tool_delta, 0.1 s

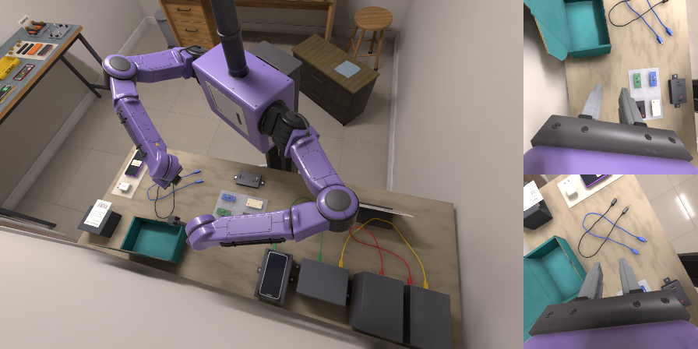R -429 775 388, -35 90 24, 56 0 83, 32. L -289 777 186, -38 90 22, 51 0 86, 32. Base. Camera 1851, -9 89 45, 99 10 0

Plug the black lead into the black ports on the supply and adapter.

R500501500500500500500 L500500500500500500500 B505500442
